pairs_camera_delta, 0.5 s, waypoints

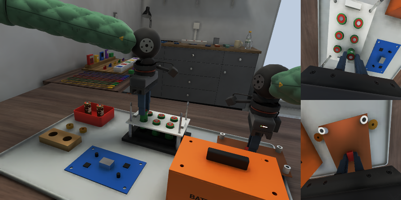R 297 146 568, -5 92 38, 37 -34 87, 18. L -20 30 631, -3 92 39, -37 35 -86, 25. Camera 389, 5 -92 -38

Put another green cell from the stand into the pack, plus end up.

R: position x=+0 y=-1 z=-1 rotation rx=-0.2 ry=+0.3 rz=-0.1 grip=-7 | L: position x=-1 y=+12 z=+5 rotation rx=-0.5 ry=-0.1 rz=+0.2 grip=-9
